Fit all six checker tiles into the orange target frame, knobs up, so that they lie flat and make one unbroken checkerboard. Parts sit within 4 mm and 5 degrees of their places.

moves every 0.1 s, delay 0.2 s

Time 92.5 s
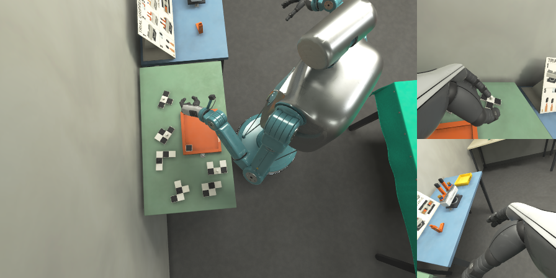C577 R590787478423559478500535594096t515488623i521606624m504606625e671784416 L471797367485562577597495523016t516475624i516432625m506457574e547790282

L491517488498481499500e519509527
L490517488498481500500e510505520
L490517488498480500500e502503512
L490516487499480500500e496502508
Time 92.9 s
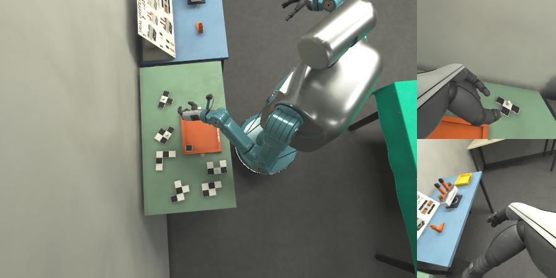C577 R590787478423559478500535594096t515488623i521606624m504606625e671784416 L466804361465564569587495549020t515477624i515429625m506456574e557794293

L490516488499481500500e492501507
L490516488499481499500e488501507
L489516488499481499500e484500507
L489516488498481500500e485501510
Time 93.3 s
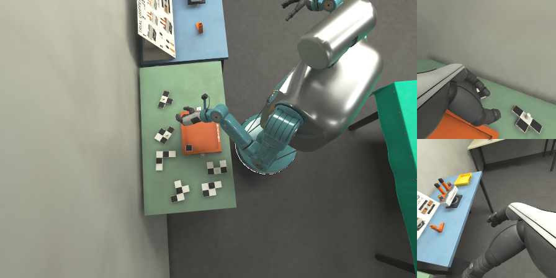C577 R590787478423559478500535594096t515488623i521606624m504606625e671784416 L461811355448565555570496571020t515477624i515429625m506456574e556795297

L489516488498481500500e485501513
L490516489499481499500e481500512
L489516489499481499500e478498511
L489516488499481499500e481499517
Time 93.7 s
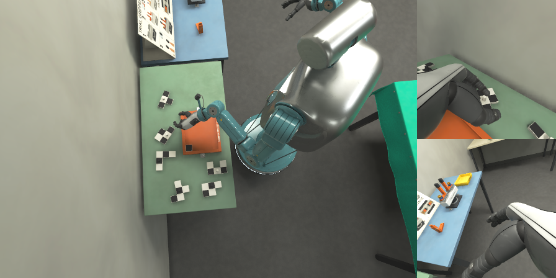C577 R590787478423559478500535594096t515488623i521606624m504606625e671784416 L456818349435566538547497588020t515477624i515429625m506456574e550795301

L489517488499481499500e482498519
L489517489499481499500e480497519
L488516488498481499500e481496522
L488516488498481499500e483495526
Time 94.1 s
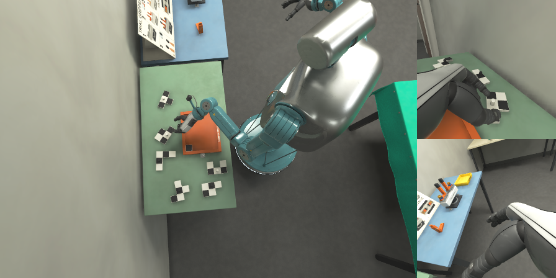C577 R590787478423559478500535594096t515488623i521606624m504606625e671784416 L451824343428567517521498598020t515477624i515429625m506456574e542795307

L489516489499481499500
L491516491499484500500
L492514492499487500500
L495512495500492499500
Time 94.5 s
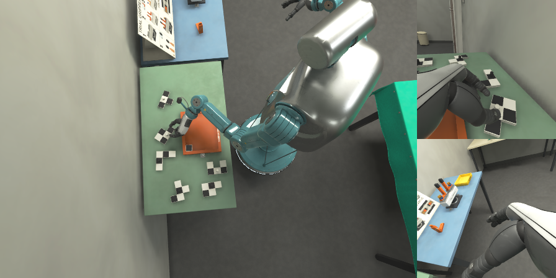C577 R590787478423559478500535594096t515488623i521606624m504606625e671784416 L446831338427568496494499600020t515477624i515429625m506456574e534793317

L498509497500496499500
L500506499500498500500
L499502500
hold
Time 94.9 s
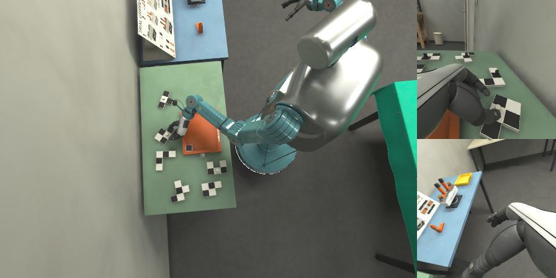C577 R590787478423559478500535594096t515488623i521606624m504606625e671784416 L444836335428568488483500599020t515477624i515429625m506456574e530790324

hold
hold
L498503499t500494500i500505500
L495506499
L492509499500501500500t500494500i500505500
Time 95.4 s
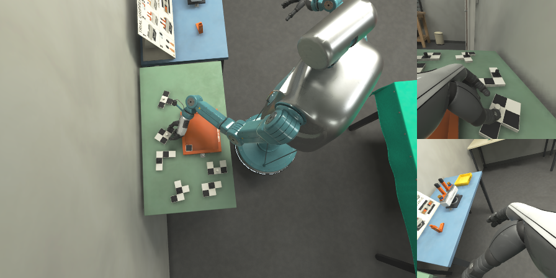C577 R590787478423559478500535594096t515488623i521606624m504606625e671784416 L444836336428568487483500599019t515477624i515429625m506456574e530790324

L491510500t500495500i500505500
L493508500t500496500i500505500
L496506500500500499500t499496500i500505500
Lt499496500i500505500
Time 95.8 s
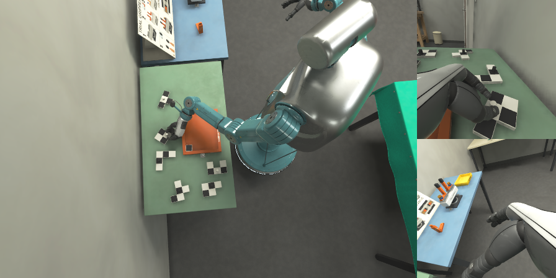C577 R590787478423559478500535594096t515488623i521606624m504606625e671784416 L441840335427568488484500599009t516470625i515435626m506456574e527789326

Lt500495500i501506500
Lt500495500i501506500
Lt500499499i500502499
Lt501495498i501505498m500500499
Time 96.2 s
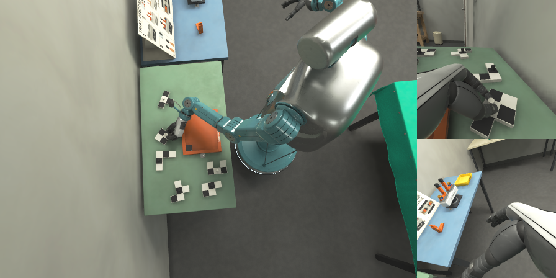C577 R590787478423559478500535594096t515488623i521606624m504606625e671784416 L440841335428568488484500599002t515466625i516441626m506456574e526788327

Lt501491497i501509497m500500497
Lt501489496i502510496
L500500500t501489497m500500497
Li502510497m500500497
Li501510497m500500497
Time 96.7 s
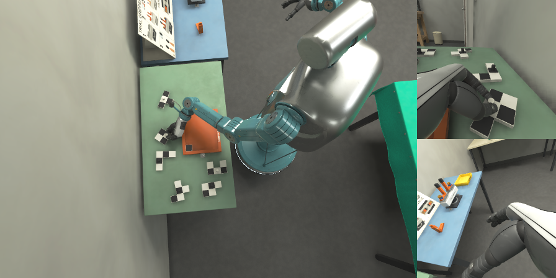C577 R590787478423559478500535594096t515488623i521606624m504606625e671784416 L440841335428568488484500599001t515465624i516442625m506456572e526788327

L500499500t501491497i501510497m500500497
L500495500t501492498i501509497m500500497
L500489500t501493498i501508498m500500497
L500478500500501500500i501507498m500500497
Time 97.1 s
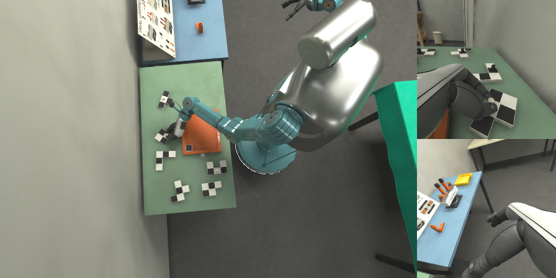C577 R590787478423559478500535594096t515488623i521606624m504606625e671784416 L440841335428568488484500599001t515465624i516442625m506456568e526788327

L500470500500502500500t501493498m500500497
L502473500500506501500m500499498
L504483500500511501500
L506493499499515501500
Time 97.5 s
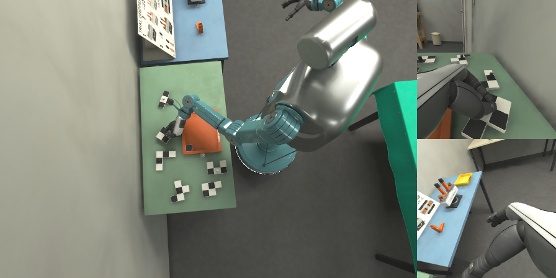C577 R590787478423559478500535594096t515488623i521606624m504606625e671784416 L440831335428568490486500599000t516460623i517447624m506456565e528789324

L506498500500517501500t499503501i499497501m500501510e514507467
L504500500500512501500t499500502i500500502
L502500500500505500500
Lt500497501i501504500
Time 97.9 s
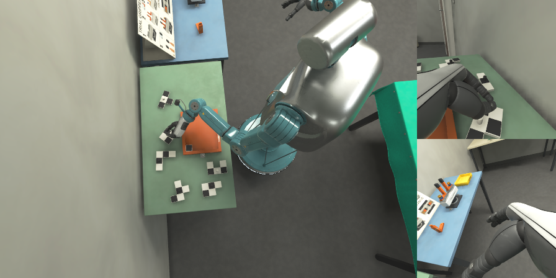C577 R590787478423559478500535594096t515488623i521606624m504606625e671784416 L443828336426567505507500600000t516461623i516446625m507456569e533793313

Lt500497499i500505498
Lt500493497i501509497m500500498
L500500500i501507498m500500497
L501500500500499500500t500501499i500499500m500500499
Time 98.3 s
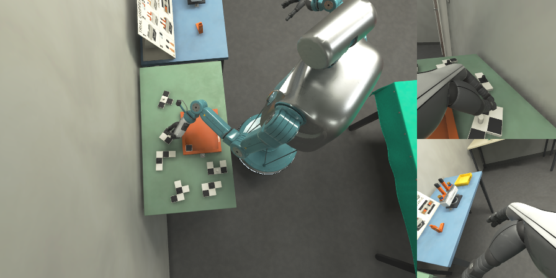C577 R590787478423559478500535594096t515488623i521606624m504606625e671784416 L443828336427568507509500600000t515460625i516448626m506456574e534793310

L502500501500496500500t500512501i498484502m500500501
L504500501500492500500t500518500i498481500m500500503
L506500502500488500500i499485499
L507500502500486500500i500489498
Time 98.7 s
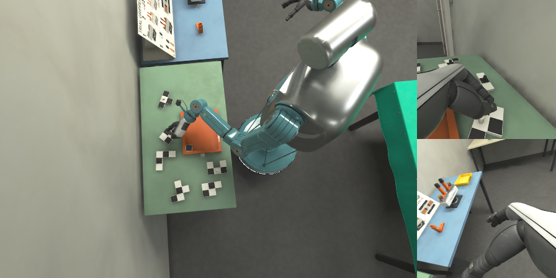C577 R590787478423559478500535594096t515488623i521606624m504606625e671784416 L443828336426568504505500600001t515466624i516443627m506456573e534793311

L508500502500485499500i500494499
L508500502500484499500
L507501502500484500500
L506504502500486500500
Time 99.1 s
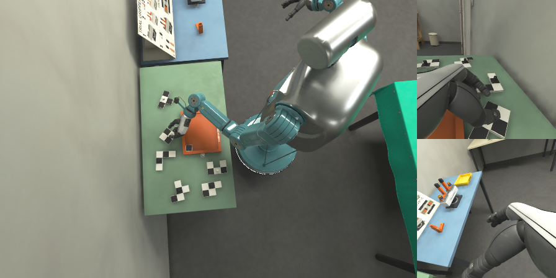C577 R590787478423559478500535594096t515488623i521606624m504606625e671784416 L447828336427568489485500599020t515478624i515429625m506456574e533792320

L505509502500490500500
L503516501500494500500
L501520500500497500500
L501517499
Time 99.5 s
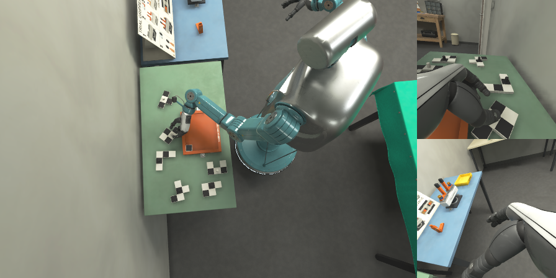C577 R590787478423559478500535594096t515488623i521606624m504606625e671784416 L449831336430568476468500595020t515478624i515429625m506456574e530790329

L500510500
hold
L500501501
hold
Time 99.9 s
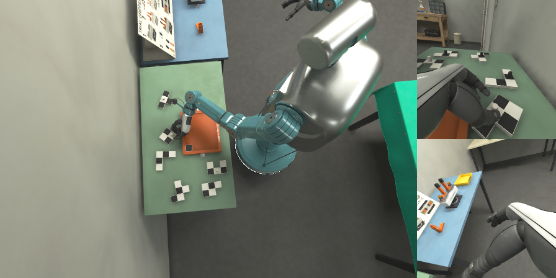C577 R590787478423559478500535594096t515488623i521606624m504606625e671784416 L449837336431568475466500594020t515478624i515429625m506456574e529789331

hold
L498503499t501496500i500504500
L496506498t501495500i500505500
L495508497i500505500
L495509498500500499500t500496500i500505500
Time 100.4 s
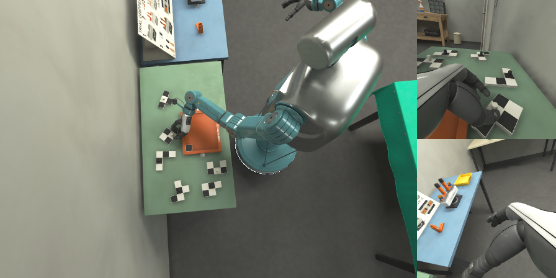C577 R590787478423559478500535594096t515488623i521606624m504606625e671784416 L449838336431568475466500594018t515476624i515431625m506456574e529788331

L496508499i500505500
L498505499t500497500i500505500
L499502499t500497500i500505500
Lt500497500i501505500
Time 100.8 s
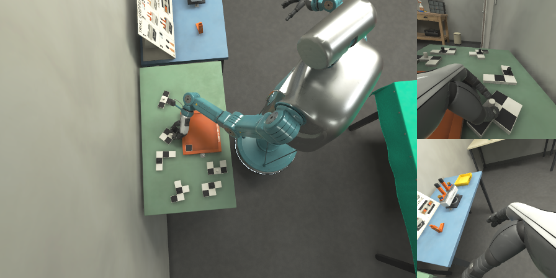C577 R590787478423559478500535594096t515488623i521606624m504606625e671784416 L447841335431568475466500594010t515472624i515437626m506456574e526787333

Lt500497500i501505500
Lt500496500i501505500
Li500505500
Lt500499500i500503499
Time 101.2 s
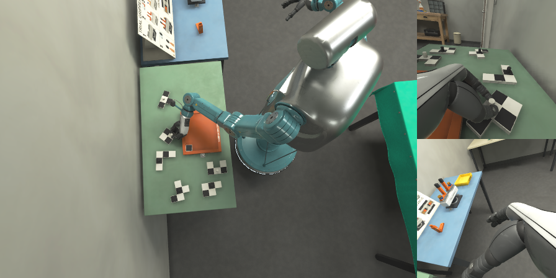C577 R590787478423559478500535594096t515488623i521606624m504606625e671784416 L447841335431568475466500594004t516469624i516442626m506456574e526787333

Lt500495498i501506497m500500498
Lt501491497i502509496m500500497
Lt501490497i502510497m500500497
Lm500500497
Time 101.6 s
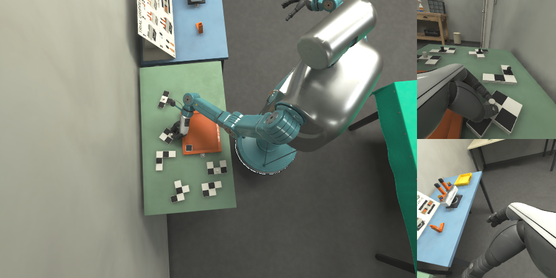C577 R590787478423559478500535594096t515488623i521606624m504606625e671784416 L447842335431568475466500594003t515468624i516444625m506456573e526787333

Li501509497m500500497
L500495500t500493498i500507497m500500497
L500489500t500494498m500500497
L500478500500501500500i501506498m500500497
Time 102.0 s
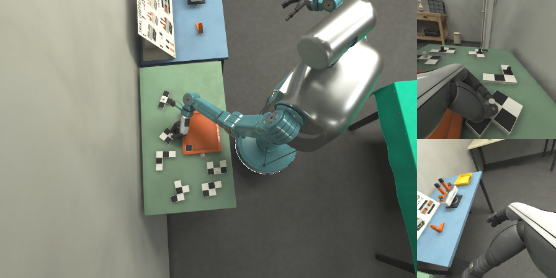C577 R590787478423559478500535594096t515488623i521606624m504606625e671784416 L447841335431568475466500594002t516468624i517445626m506456570e526787333

L501470500500502500500t501494499i501505499m500500497
L502473500500507500500t501495499m500500497
L503483500500511501500e512510477
L505493500499516501500
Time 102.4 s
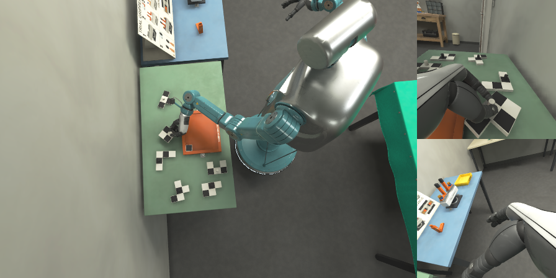C577 R590787478423559478500535594096t515488623i521606624m504606625e671784416 L447832335431569477469500595003t515468624i516444626m507456566e528789330

L506498499499519501500
L506500500500520501500i500505498m500500501
L506500500500520501500
L505500500500520501500
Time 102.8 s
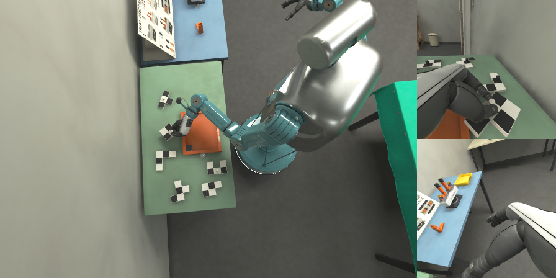C577 R590787478423559478500535594096t515488623i521606624m504606625e671784416 L449829336427568494492500600003t515468624i516444626m507456565e535793319

L505500499500520501500
L505500500501520501500
L505500500501520501500e507495462
L505500500500520501500e504492462
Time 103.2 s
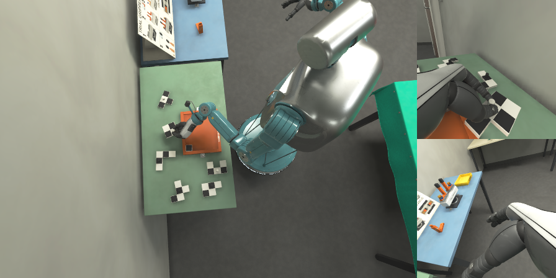C577 R590787478423559478500535594096t515488623i521606624m504606625e671784416 L451829337428567516522500598003t515468624i516444626m507456566e541795305

L505500499500520501500e503490463
L504500500501520501500e502488465
L504500500501520501500e500486465
L504499500501520500500e498483466
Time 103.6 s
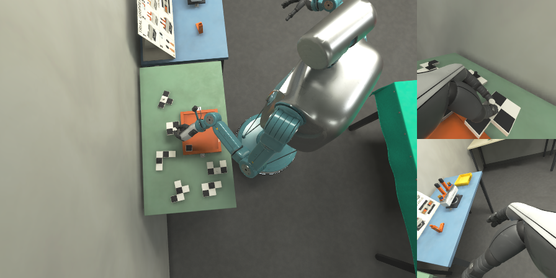C577 R590787478423559478500535594096t515488623i521606624m504606625e671784416 L454829338434566536549500587003t515468624i516444626m507456566e544792289

L504500500501520500500e495481468
L504500500501520501500e493480469
L504500500501520501500
L504499500501520500500
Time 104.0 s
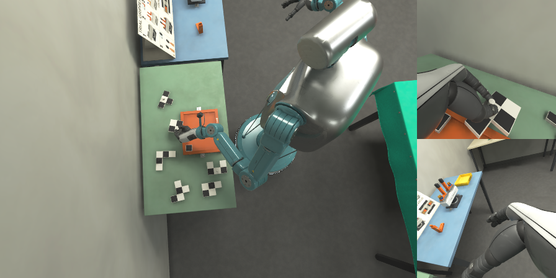C577 R590787478423559478500535594096t515488623i521606624m504606625e671784416 L456829339447565555572500570003t515468624i516444626m507456566e543785275

L503499500501520500500
L503500501501520500500
L503500501501520500500
L503500501501520500500
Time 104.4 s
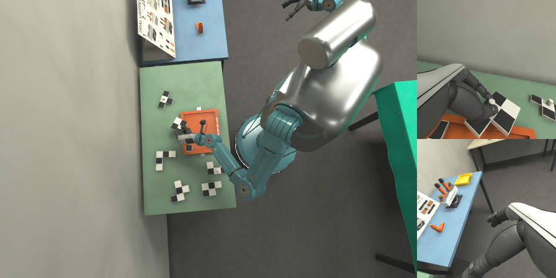C577 R590787478423559478500535594096t515488623i521606624m504606625e671784416 L458829339465564568589499546003t515468624i516444625m507456566e539776264

L503500501501520501500
L503500501501520501500
L503499501500520500500
L503499502500520500500
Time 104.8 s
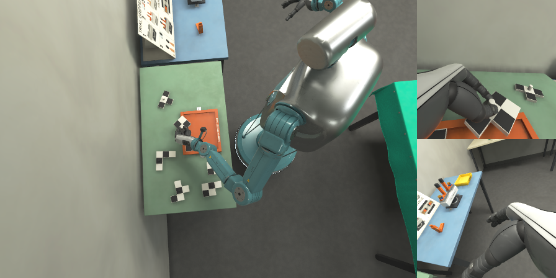C577 R590787478423559478500535594096t515488623i521606624m504606625e671784416 L460829340486563576598500518003t515468624i516444625m507456566e534768259

L503500502501520500500
L503500502501520499500
L503499502501520499500
L503499503501520500500e485497508
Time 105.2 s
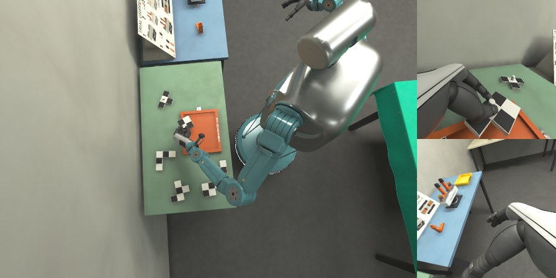C577 R590787478423559478500535594096t515488623i521606624m504606625e671784416 L463829341509563578599500489003t515468624i516444625m507456566e527763258

L503501503501520500500
L503503503500517499500
L502505503500514500500
L502511502501509500500
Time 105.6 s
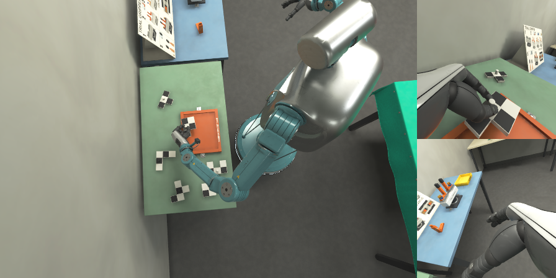C577 R590787478423559478500535594096t515488623i521606624m504606625e671784416 L465829342531562572592500461003t515468624i516444625m507456566e520761261

L501516501501504500500
L501514500
L500508500499500500500
L499503500
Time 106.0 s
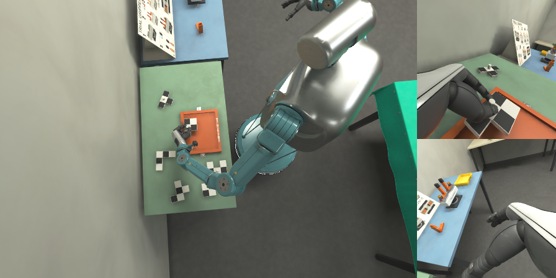C577 R590787478423559478500535594096t515488623i521606624m504606625e671784416 L466834343539561569587500451003t515468624i516444625m507456566e517765266

L499501500
hold
hold
hold
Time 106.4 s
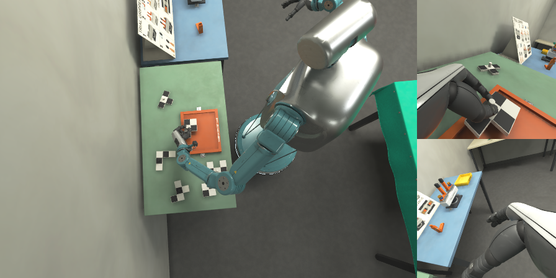C577 R590787478423559478500535594096t515488623i521606624m504606625e671784416 L466835343539562569587500451003t515468624i516444625m507456566e517766268

L500501500
L500502500501500499500
L500502499501499499500
L500502499501499499500
L500504500
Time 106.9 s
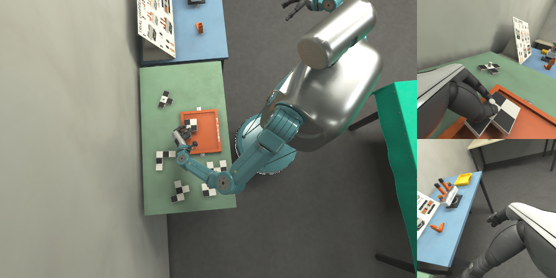C577 R590787478423559478500535594096t515488623i521606624m504606625e671784416 L466836343539561569587499451003t515468624i516444625m507456566e517766268

L500504500
L500505500
L500505500
L500505500
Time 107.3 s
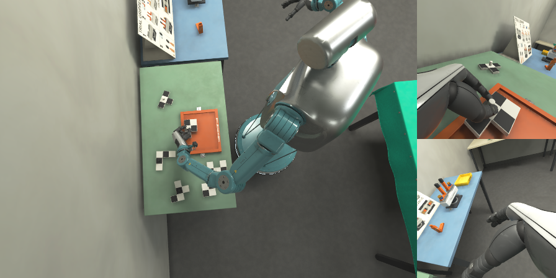C577 R590787478423559478500535594096t515488623i521606624m504606625e671784416 L466837342539560570588499452003t515468624i516444625m507456566e517768269

L500504500
L499503500
hold
L500501500
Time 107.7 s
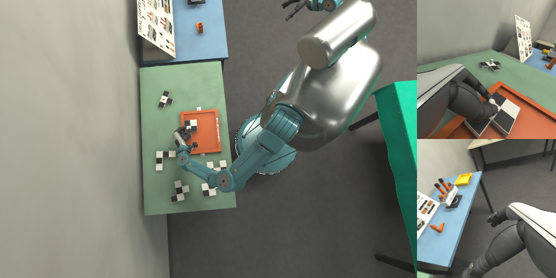C577 R590787478423559478500535594096t515488623i521606624m504606625e671784416 L466839342539560570588499452003t515468624i516444625m507456566e518769270

hold
Lt502495499i500504499m500500501
hold
Lt501496499i500503499
Lt500499500i500501500m500500499
L500499500t500501500i500500499m500500499
Lt500502500i500499500
Lt500502500i500498500
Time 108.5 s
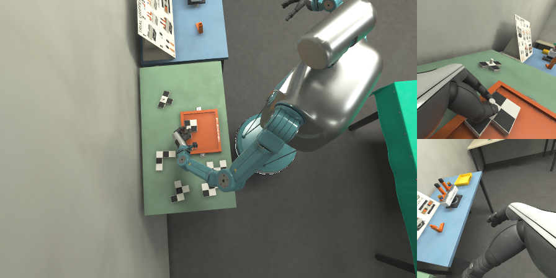C577 R590787478423559478500535594096t515488623i521606624m504606625e671784416 L465840342539560570588499452004t516468624i516443626m507456566e518769271

Lt500502500i500497500
Lt500505500i499493500m500500501
Lt500510500i499487500m500501505
Lt500507500
